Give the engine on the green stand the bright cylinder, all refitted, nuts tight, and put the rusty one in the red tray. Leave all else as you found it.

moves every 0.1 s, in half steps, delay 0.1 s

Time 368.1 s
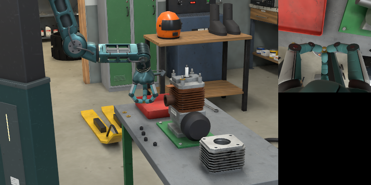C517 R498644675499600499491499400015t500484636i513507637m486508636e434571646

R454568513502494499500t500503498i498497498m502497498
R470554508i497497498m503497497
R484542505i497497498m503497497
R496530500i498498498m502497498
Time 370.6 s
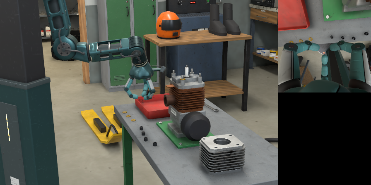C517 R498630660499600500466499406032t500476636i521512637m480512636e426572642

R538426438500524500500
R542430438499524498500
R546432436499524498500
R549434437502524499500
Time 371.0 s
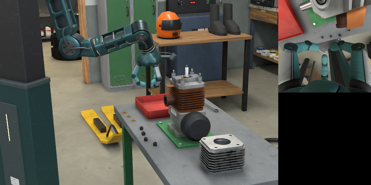C517 R507614646500600501449500414032t500476636i521512637m480512636e433571640

R556438437502524499500
R560444437502524499500
R567452440501526497500
R574460448499526498500
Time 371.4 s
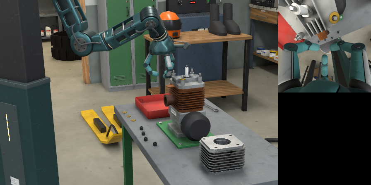C517 R520601632501600503434503425032t500476636i521512637m480512636e446567634

R573478466498524501500
R567498484497520502500
R542516496496512500500
R519524501
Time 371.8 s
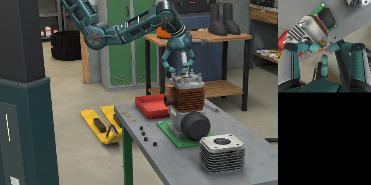C517 R535597625500600501422501437032t500476636i521512637m480512636e459561630

R504528502497502499500
R499526503
R498516501
hold
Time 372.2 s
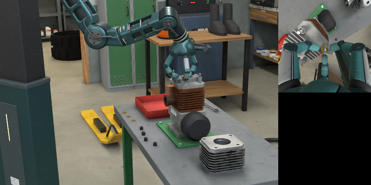C517 R536603626500600500421500438032t500476636i521512637m480512636e460560631

R500502500
Rt500504500i498499500m502499500
Rt500506500i496497500m504498500
hold
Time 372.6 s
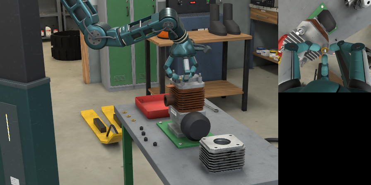C517 R536603626500600500421500438029t500478636i520512637m480511636e459561631

Rt500504500i496497500m504498500
Ri496497500m504498501
Rt500503501i496497500m504498501
Rt500503500i495497500m504498500
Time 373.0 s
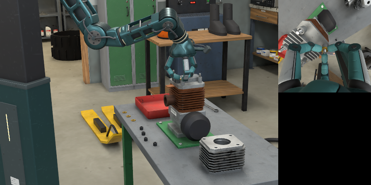C517 R536603626500600500421500438018t500483636i515508637m485509637e459561631

Rt500504500i498499500m501500500
Rt500501499i497499498m503498498
Rt500502497i495497496m505497496
hold
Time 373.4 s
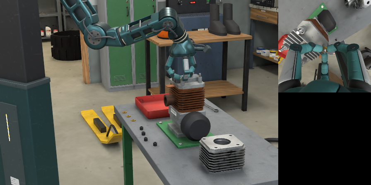C517 R536603626500600500421500438015t500485637i513508637m486508637e459561631

Rt500502498
Ri496498497
hold
hold
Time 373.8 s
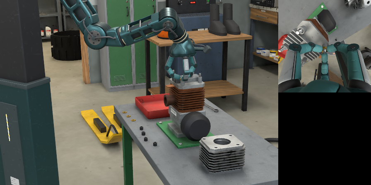C517 R536603626500600500421500438015t500484636i513508637m486508637e459561631

R500492500
R500484500
R502480499
R500480500
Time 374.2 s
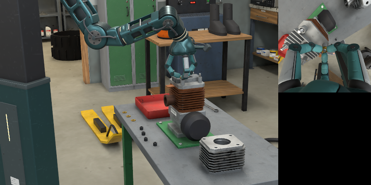C517 R536601626500600500421500438015t500484636i513508636m486508637e460560631

R498478501500498500500
R493480504500496500500
R479484515501490502500
R461490528500482504500
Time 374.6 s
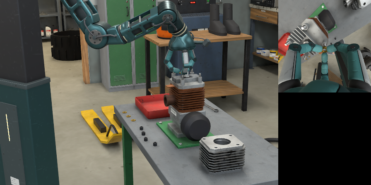C517 R535597626500600500423500437015t500484636i513508636m486508637e460560631

R445504544499472505500
R432520558499468505500
R433538567499468505500
R440552568500468507500
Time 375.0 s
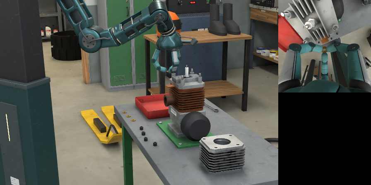C517 R522599637497600498438497422015t500484636i513508636m486508637e453564635

R448562565499470505500
R455570561498472504500
R461578556499472503500
R463584552501474502500
